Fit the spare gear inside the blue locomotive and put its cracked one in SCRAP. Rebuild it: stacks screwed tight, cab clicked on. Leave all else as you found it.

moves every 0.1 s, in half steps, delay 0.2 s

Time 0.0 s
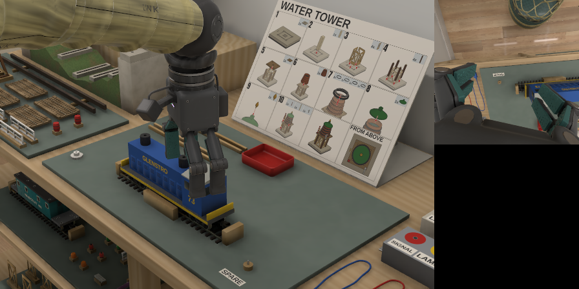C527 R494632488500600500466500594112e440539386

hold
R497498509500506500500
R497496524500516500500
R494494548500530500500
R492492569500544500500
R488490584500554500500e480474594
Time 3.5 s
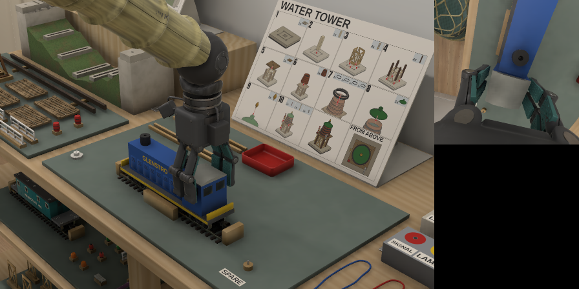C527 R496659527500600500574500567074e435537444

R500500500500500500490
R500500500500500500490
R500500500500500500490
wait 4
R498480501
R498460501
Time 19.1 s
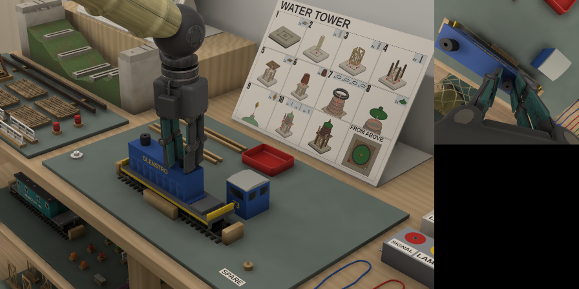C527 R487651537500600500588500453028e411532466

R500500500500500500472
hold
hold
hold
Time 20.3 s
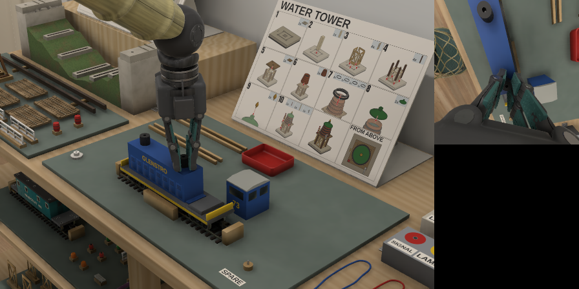C527 R487651537501600500596499528014e425533453

R499500498499392503500
R500500500499392503500e572540445
R498500501499392503500
R498500501499392503500e566546454
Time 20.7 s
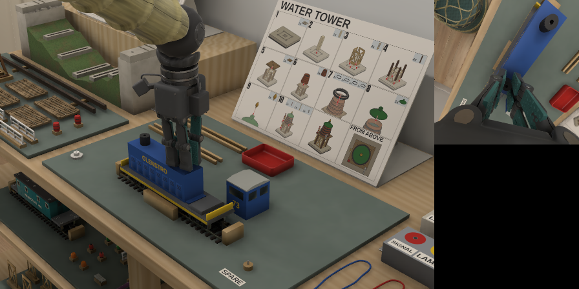C527 R487651537501600500546499589014e439538440

R497500499498392501500
R499500498498392501500e557550463
R500500500497392502500
R500500500497392502500e551552472
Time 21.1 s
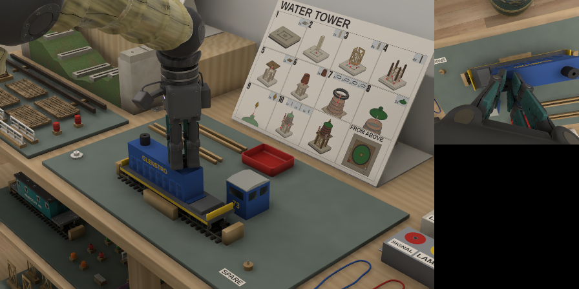C527 R487651537501600500467500594014e452547430

R498500501498392501500
R498500501498392501500e543550478
R498500501498394501500
R498500501498394501500e537550484
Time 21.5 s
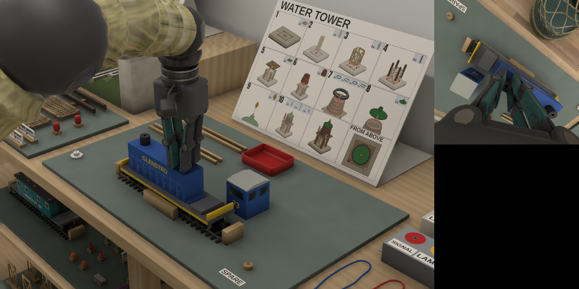C527 R487651537501600500409501541014e463558424

R498500501498392501500
R498500501498392501500e532548487
R498500501498392501500
R498500501498392501500e528544491
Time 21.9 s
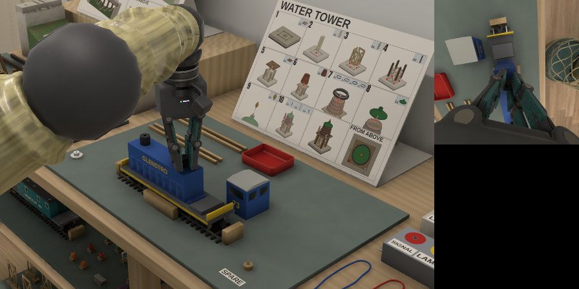C527 R487651537501600500407501463014e471568420

R498500501498392501500
R498500501498392501500e525544495
R498500501498392501500
R498500501498392501500e519540496
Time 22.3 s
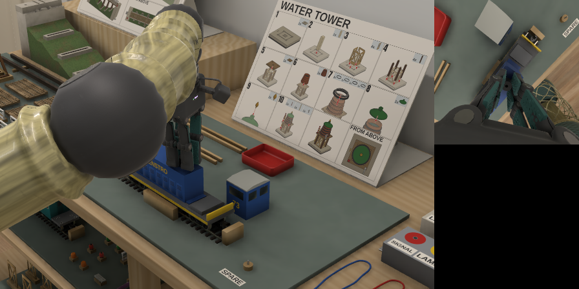C527 R487651537501600500463501407014e477577417

R497500499498392501500
R497500499498392501500e517538500
R498500501497392502500
R498500501497392499500e515536504
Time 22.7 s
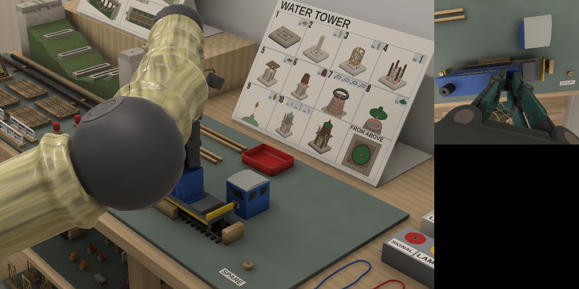C527 R487650537501600501541500409014e481586416

R498498501497404499500
R500498500498444501500
hold
hold
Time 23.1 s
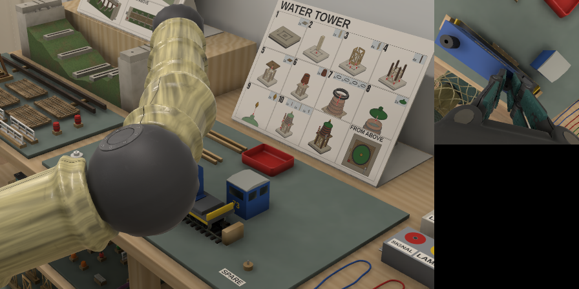C527 R487650537501600501593499464014e484593416

R498498501498500501514
hold
hold
hold
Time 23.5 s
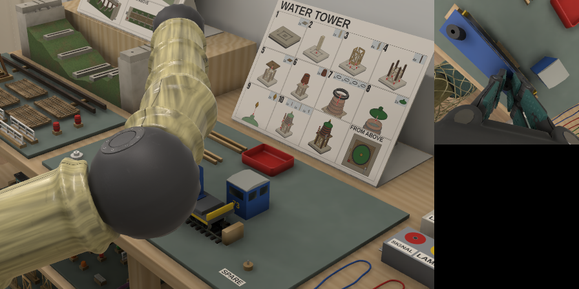C527 R487650537501600500596500471014e484593416

R500500500500502500500
R499500498500532500500e499496498
R499500498500572500500
R500500500500598500500e488472501
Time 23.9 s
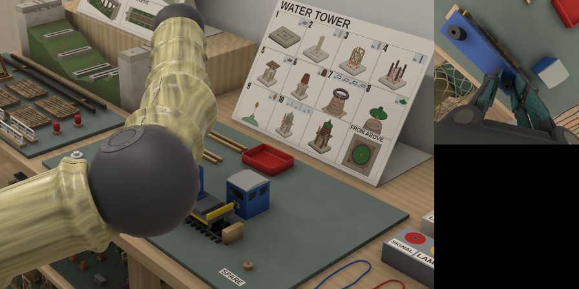C527 R487650537500600500596500471028e484593416

R498500501499606498500
R500500500501606497500e485466503
R498498501502608499500
R500500500500608500500e483466504
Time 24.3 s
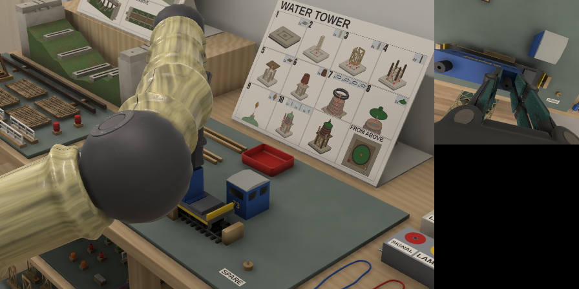C527 R487651537500600500559499419028e482588417

R498500501500608500500
R498500501502608499500e479462505
R499498498500608500500
R500498500500608500500e477460509
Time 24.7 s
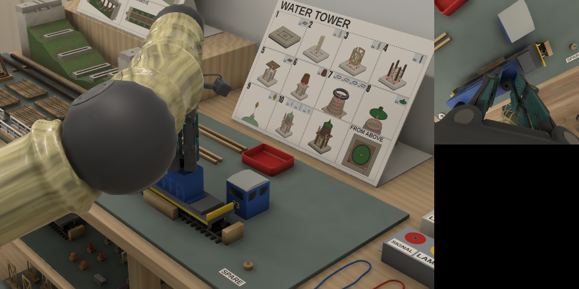C527 R487651537500600500482500402028e478580418

R501498502499608498500
R500500500499608498500e472458512
R500498500502608499500
R500500500502608499500e469456514
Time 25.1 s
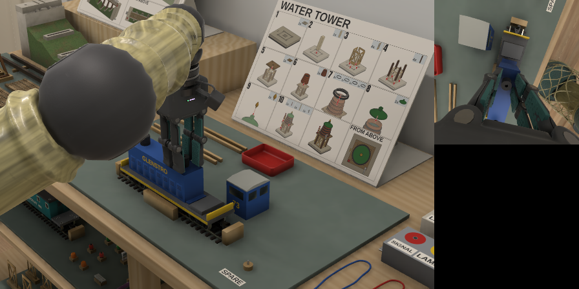C527 R487651537500600499416500445028e473571420

R498498501500608500500
R498498501500608500500e463454521
R500498500500608500500
R500500500500606500500e457456525
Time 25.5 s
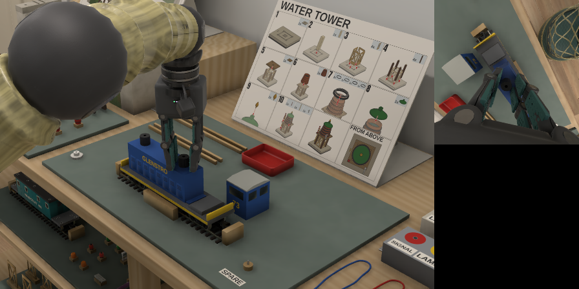C527 R487651537500600500403500523028e466561423

R498500501500606500500e453456528
R498498501499608498500e450454530
R500498500499608498500
R500498500502608499500e444456539
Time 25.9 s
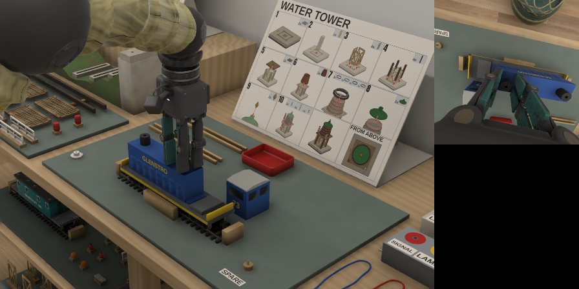C527 R487651537499600500449500586028e456551428

R500500500502608499500
R500500500500608500500e440462544
R498498501500608500500
R498498501500606500500e436468552
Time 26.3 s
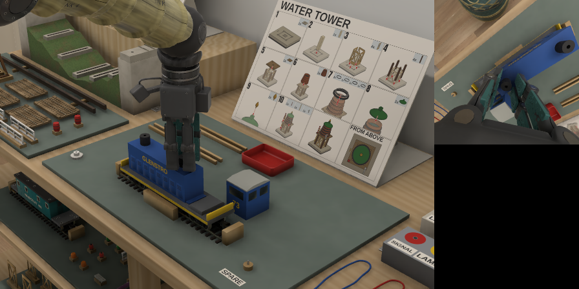C527 R487651537500600500528500596028e444541437

R497498499499606498500
R500500500499608498500e433478558
R500500500500608500500
R500500500502608499500
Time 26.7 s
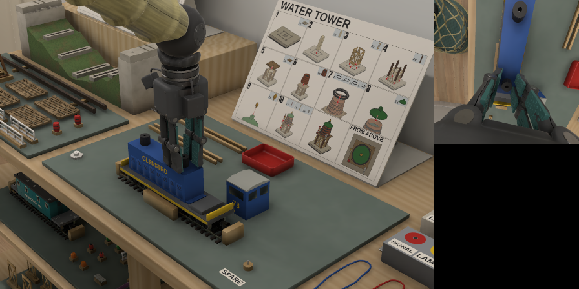C527 R487651537500600500588500547028e430534448

R500498500502606499500e431492565
R498498501500578500500
R500500500500536500500
hold
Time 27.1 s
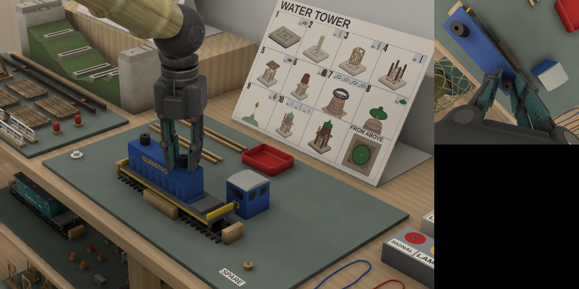C527 R487651537500600500595500468028e415532462

hold
hold
hold
R500500500500500500472
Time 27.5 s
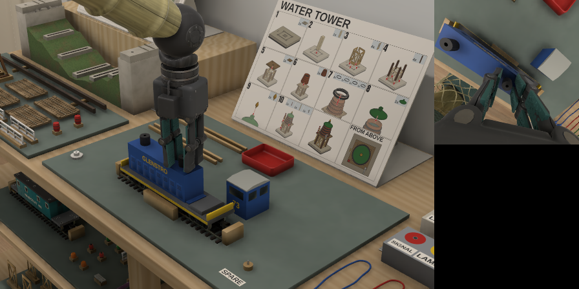C527 R487651537500600500588500453028e412532465

hold
hold
hold
R498500501500490500500
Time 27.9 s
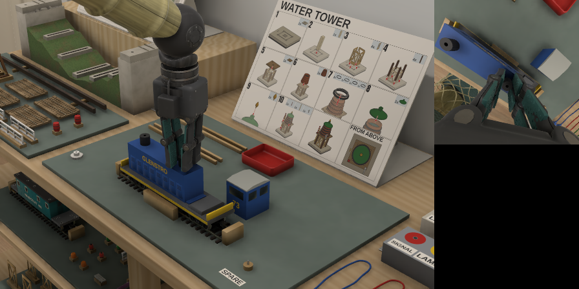C527 R487651537501600500588500453015e412532465

R498500501500450500500e535502466
R498500501500412500500
R500500500498394501500e571508434
R500500500498392501500
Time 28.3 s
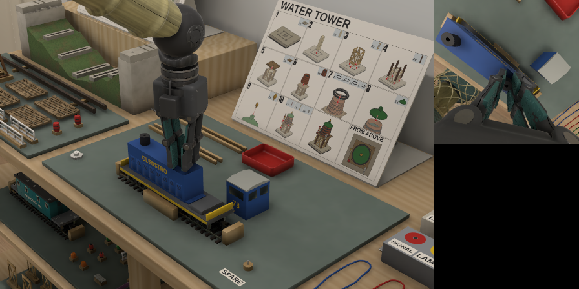C527 R487651537501600500595499467014e415532462

R500500500501392502500e572520435
R500500500499392503500e573526437
R498500501499392503500
R498500501499392503500e570536444
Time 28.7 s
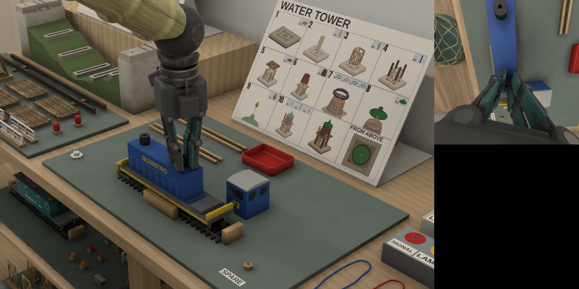C527 R487651537501600500589499545014e429534449

R498500501499392503500
R500500500499392503500e568544450
R499500498498392501500
R499500498498392501500e560548461
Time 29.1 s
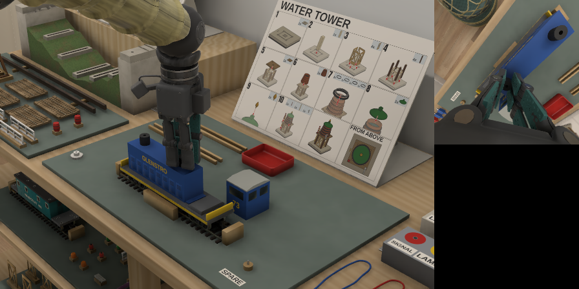C527 R487651537501600500529500596014e443541437

R500500500498392501500
R500500500498392501500e553552471
R500500500498392501500
R498500501498394501500e546550478
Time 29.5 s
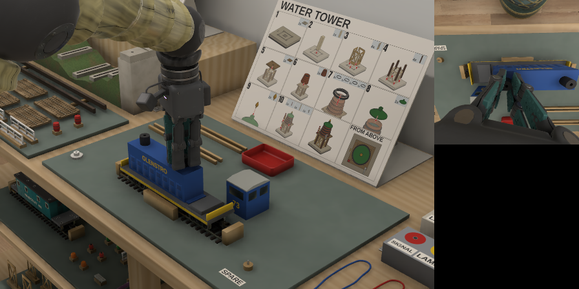C527 R487650537501600500450500587014e456551428

R497500499498394501500
R498500501498392501500e539550483
R498500501498392501500
R498500501498392501500e534548489
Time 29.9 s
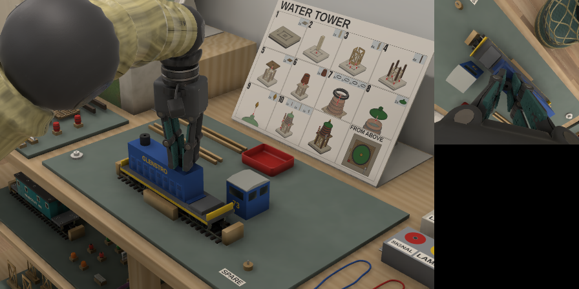C527 R487650537501600500403500525014e466561422

R498500501497392499500
R498500501498392501500e530546491
R498500501498392501500
R497500499498392501500e524544493
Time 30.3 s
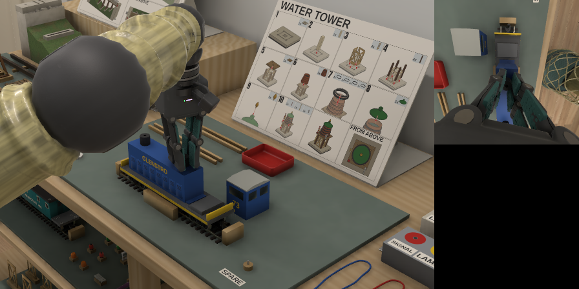C527 R487650537501600500415501447014e473571419

R497500499498392501500
R498500501498392501500e522542497
R498500501498392501500
R498500501498392501500e519540499
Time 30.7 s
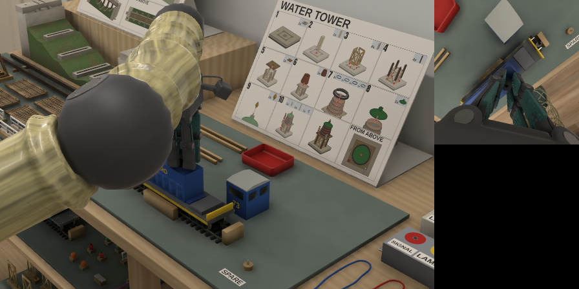C527 R487650537501600500480500402014e478580417

R498500501498392501500
R498500501498392501500e514536500
R498500501497394499500
R500500500498402501500e513530501
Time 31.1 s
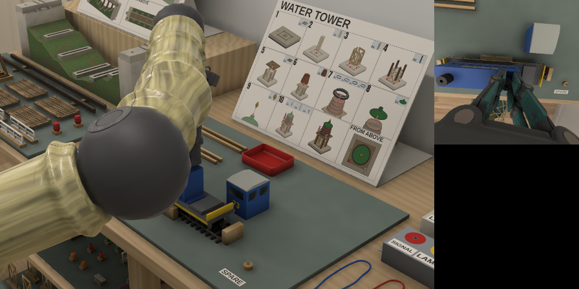C527 R487650537500600500557500418014e482588416

R498498501500440500500
R500496500500478500500
R497494499
R498494501
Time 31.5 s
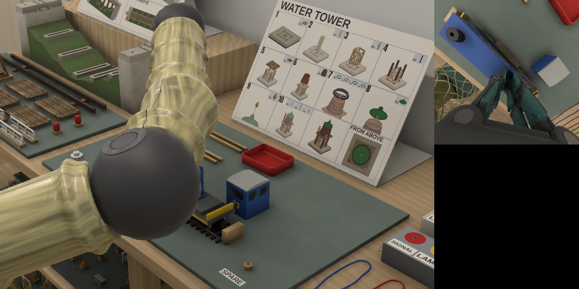C527 R487650537500600500595500470014e485594416

R500496500
hold
hold
hold
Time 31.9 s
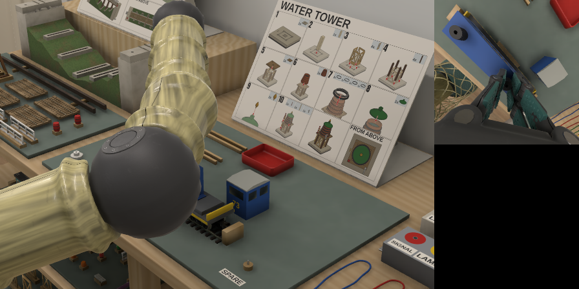C527 R487649537500600500596500472014e484594416

R500488500500512500500
R499478498500530500500e494486499
R497478495500560500500e491478497
R494488492502588499500e486468490
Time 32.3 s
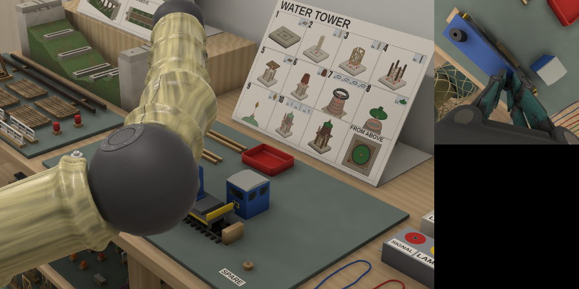C527 R487647537500600500594500465014e484593416

R491496487502600499500e484464487
R489496484500600500500e483462483
R487502478500600500500e483464483
R486506476500602500500e482464478
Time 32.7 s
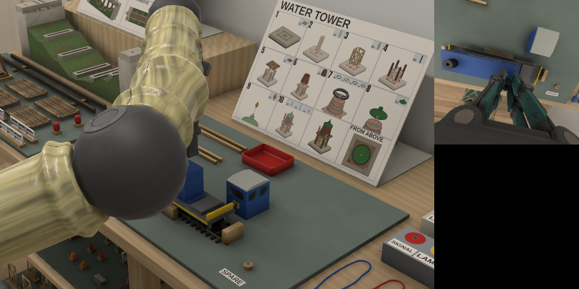C527 R486645534501600500554500416014e481587414

R483510473500602500500e481464477
R483514473500602500500e481464479
R483520473500602500500e479464480
R485524471500604500500e477464482
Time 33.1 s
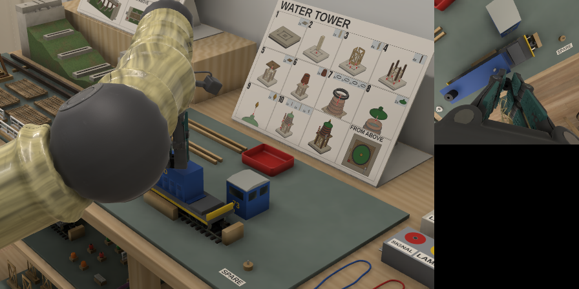C527 R482647529501600500481500402014e477579410

R485530471500606500500e477464484
R486538476500606500500e477466492
R488544479500606500500e477466499
R490550482500606500500e479468508
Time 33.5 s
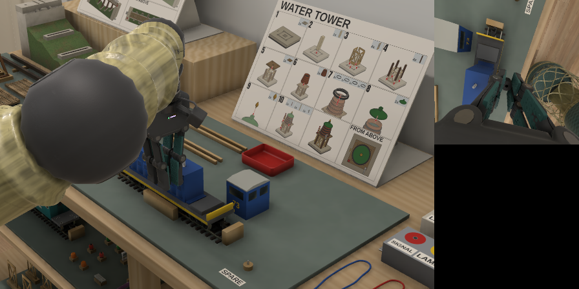C527 R479653523501600500417500444014e473571406

R491554487500602500500e481472515
R495562493500578500500e492486523
R498566497500550500500e501500526
R502552499500524500500e505506518
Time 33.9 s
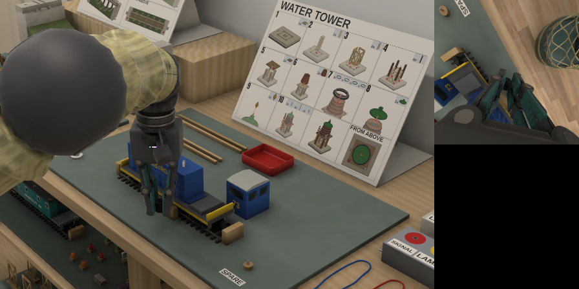C527 R477665519500600500401500516014e468564407

R500530500e507508510
R498512501e503506505
Re501502502
hold
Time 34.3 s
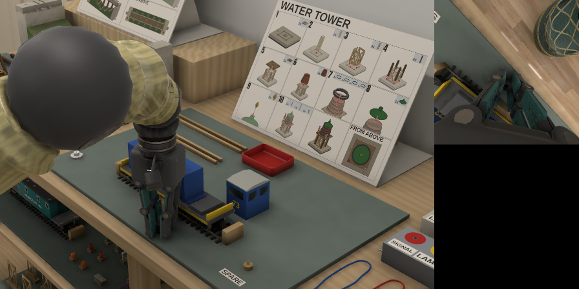C527 R477674519500600500405500531014e469565411

hold
R500502500500500500514
hold
hold
hold
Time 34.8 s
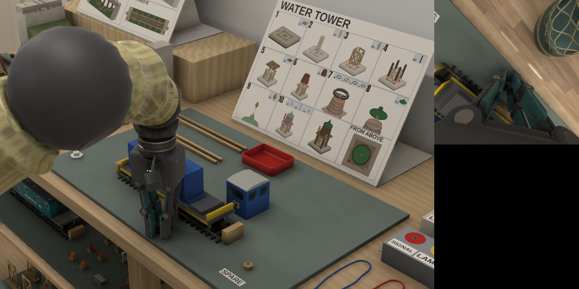C527 R477674519500600500405500531019e469565411

R497496499
R498478501
R498456501499508498500
R497432507499544498500e467458498
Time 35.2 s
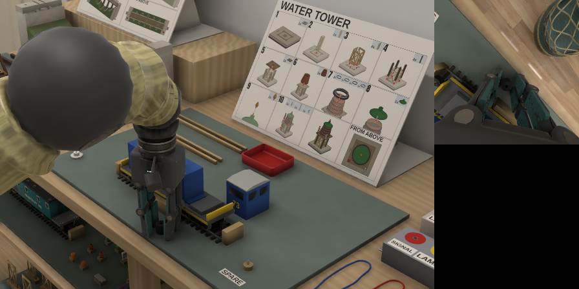C527 R477674519500600500405500531028e469565411

R497414517500582500500e451438510
R493412529500600500500e438428531
R490422541500606500500e429426549
R486436554500608500500e426432566
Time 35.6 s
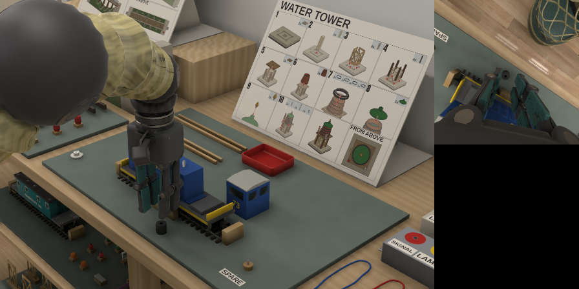C527 R477661521500600500419500559028e462556411

R486446561500610500500e424438577
R484458567500608500500e424448587
R483468570502608499500e423456592
R484478572501608497500e421464596
